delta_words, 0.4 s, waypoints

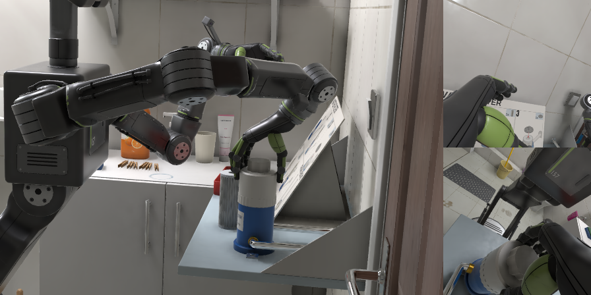R 94 338 1384, 1 100 1, -97 1 23, 70, tips 12 6 124, 22 91 125, 5 91 125, -13 84 122, -28 86 109. L 100 149 1799, 17 37 -92, -93 36 -2, 96, tips 15 12 123, 21 -106 124, 4 -106 125, -13 -107 122, -28 -104 102. Base. Camera 498, 1 20 98, 100 -5 0

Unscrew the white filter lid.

R left 1 up 2 away 1 tipnear 1 ccw 52 close 15t505549487i498470497m500484498r500501500 L right 0 tipaway 0 B500500500
